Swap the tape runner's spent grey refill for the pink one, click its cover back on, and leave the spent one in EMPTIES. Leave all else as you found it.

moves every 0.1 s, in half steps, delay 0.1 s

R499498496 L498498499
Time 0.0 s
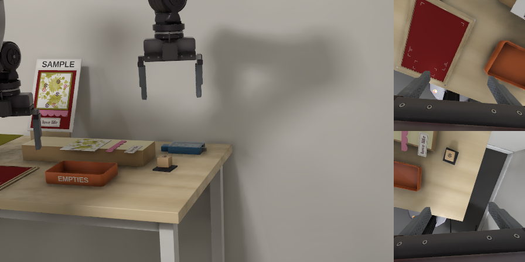C514 R486557552500600500600500506110e513462487 L391587560500600500600500506110e344556486

B502500498
B508500492
L499500498 B516500485
R499500502 B524499477
B532499470
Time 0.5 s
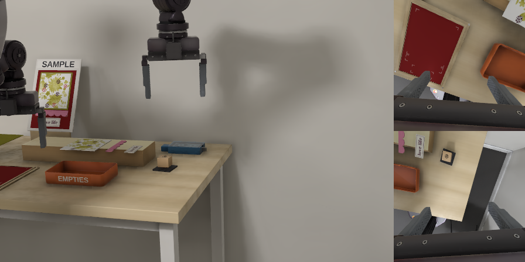C514 R489557552500600500600500503110e514462488 L394586564500600500600500503110e345556490

B538499465
B542498460
B546497456
B549497453
B550498452
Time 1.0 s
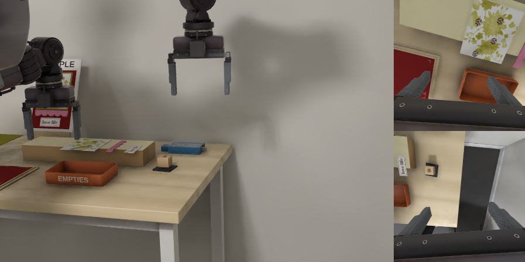C514 R504557560500600500599500488110e519462491 L412587585500600500599500488110e351556518

B550498451
B549497453
B547497455
B544498458
B539499463
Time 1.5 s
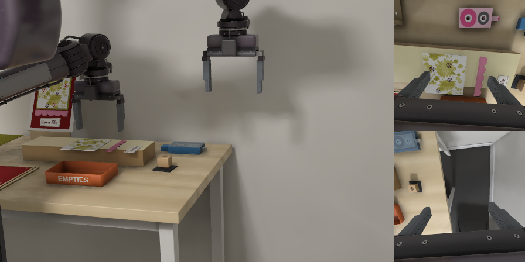C514 R523557564500600500595500470110e525462494 L438587606500600500595500470110e366556551

B533499469
B526499475
B519499482
B511500489
hold
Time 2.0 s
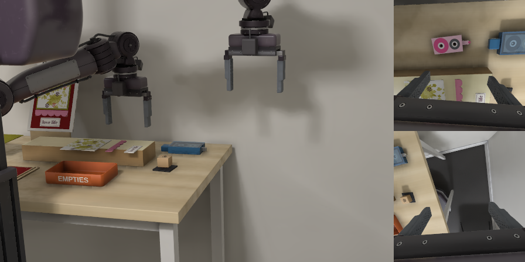C514 R534557566500600500592500461110e530462495 L453587615500600500592500461110e377556570

hold
hold
hold
hold
hold
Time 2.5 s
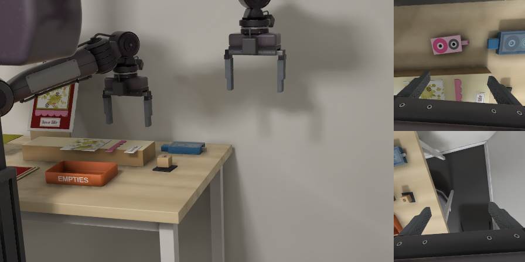C514 R534557565500600500592500461110e530462495 L453587615500600500592500460110e378556571

hold
hold
hold
hold
R494506500507500496466 L490498503507502496460
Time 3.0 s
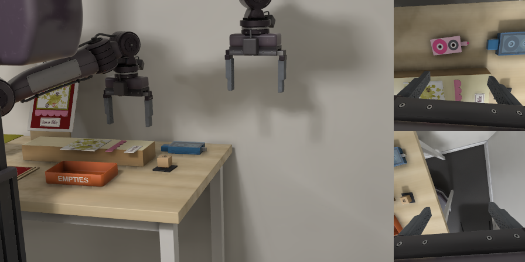C514 R534557565500600500592500460110e530462496 L453587615500600500592500460110e378556571

R490516501515500493500e500522471 L483498507514504492460
R484524503520500492500e497524461 L476496509519506488460
R479528506526500488500e492516459 L471494513524508484500
R472534511529496487500e487500464 L467496516528510483460
R469538516529492487500 L465496517528510481500
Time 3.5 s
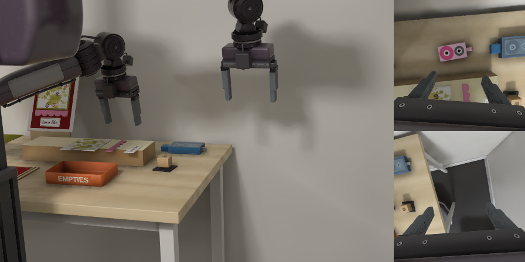C514 R531564567507598518592500461092e529467487 L448586618511598517589498455079e367559570

R467534522524482491500 L465496517528510481500
R466528531515472495500 L467496516530510481500
R467522537506468498500 L467496516529510479500
R472518538500466500500 L465496517529512479500
R472514533498464501500 L465496517529512479500
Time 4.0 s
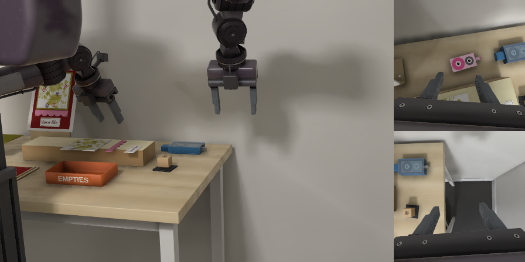C514 R523572575506594534598500483076e529472485 L439585623532586540584495446061e342558569

R472510533498464501500 L467496514527512479500
R472510533496464499500 L467496516527512477500
R472510533496464499500 L474496516525514478500
R469512536496464499500e494584548 L489498514520522483500e450466507
R469512536496466499500e498554555 L509500508512530490500
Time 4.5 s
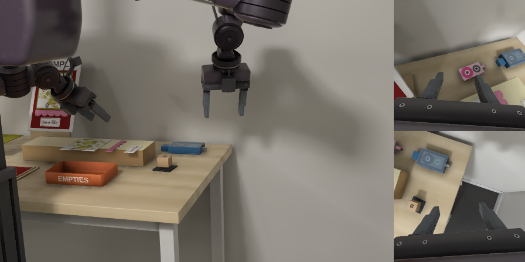C514 R516575585494595532598500517076e530504489 L432584627553566553574494434061e318549568

R472510538498466499500e498540557 L526504503503534497500
R473510535498464499500e498530557 L539504497499536502500
R472510533498464499500e499520559 L543504496496536507500
R472510533497466497500e498514561 L542504494495536510500
R472510533497466497500e496512564 L542504494497536511500
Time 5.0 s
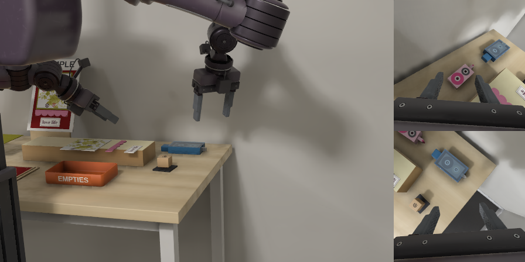C514 R508579596486596525587500550076e529514505 L441585628567566534549495413061e319547576

R471510536497464497500e496506564 L542504494497536511500
R471512536498464499500e494502564 L544506493497536511500
R472510533498466499500e492500563 L544504495499536511500
R472510533497466497500e492494563 L543504496499536511500
R472510533499464496500e490490564 L542504494501536510500
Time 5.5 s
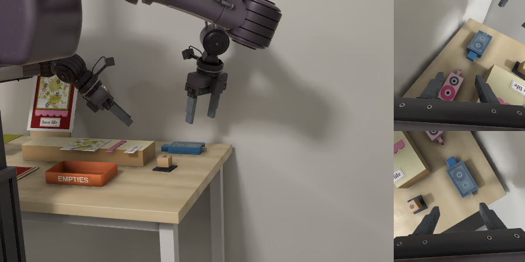C514 R501582606481597516565500576076e528515521 L453587627567573510517497402061e335548590

R472510533499464496500e487490562 L542504494501536510500
R472510533499466496500e484488565 L542504494503536511500
R472510533499468496500e482484564 L543504496503534511500
R474512531499468496500e481482560 L541504496503532510500
R482518522499476498500e485484546 L528508496504524505500
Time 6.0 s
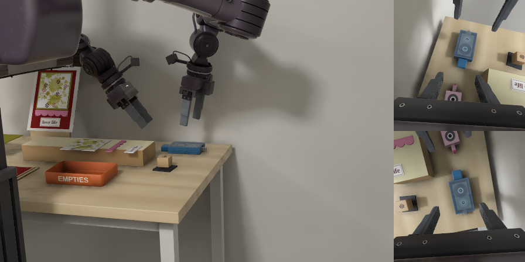C514 R494586616480598508536500593076e525511538 L466589626559580489483499401061e354544603

R488524514500486500500e488490531 L515514495503514503500
R493516504e493492519 L507512496501508502500
R496506499501498498500e497492511
R498500499e498492509
R498498499500500500500e496498507 L498498501
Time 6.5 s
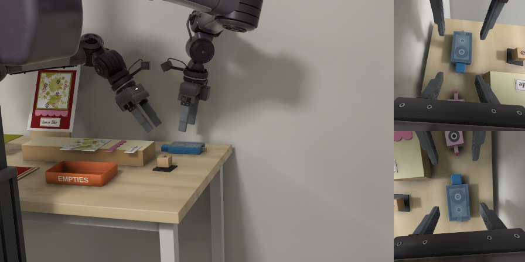C514 R492590619480598506527500596076e523508545 L470592625556582484473500404061e363541606

hold
hold
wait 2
R495498497 L497498497
R495496497 L495496497
R497496497
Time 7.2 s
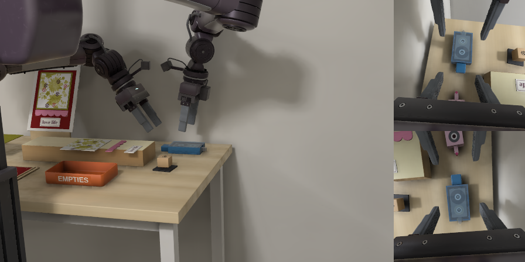C514 R492590619480598505527500596076e523508545 L470592625556582484473500404061e363540606

hold
hold
R497514497e498498507 L507514494
R497532497e497496509 L516532489
R499540496 L519542488501502502500
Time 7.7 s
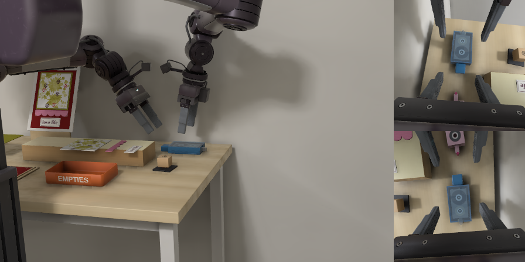C514 R492594618480598505527500596076e523507545 L471595624556582484473500404061e364541605

R499542496 L522542489
R497536497 L519534492502500499500
R498524499 L513524494
R496520499 L509520495
R498518499 L507518496
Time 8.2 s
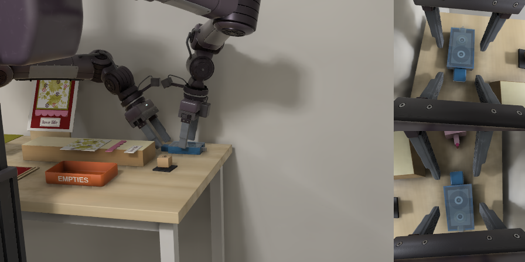C514 R492602618480598505527500596076e522510546 L476604622555582484472500404061e368542604

L505508496
R498500499
hold
R497498497500500500460 L496498499500500500460
R498498499500500500460 L496498499500500500460
R498498499500500500460 L498498499500500500460
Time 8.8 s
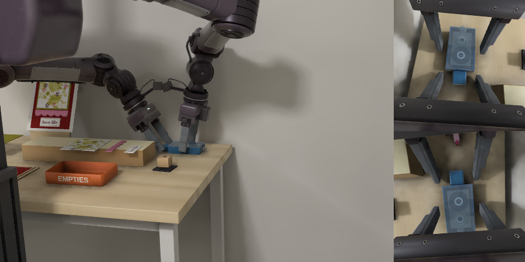C514 R492604618480598505527500596076e521511546 L477606622555582484473500404061e370542603

hold
hold
R498498499500500500460 L498498499500500500460
R498498499500500500460 L498498499500500500469
R498498499502500499490
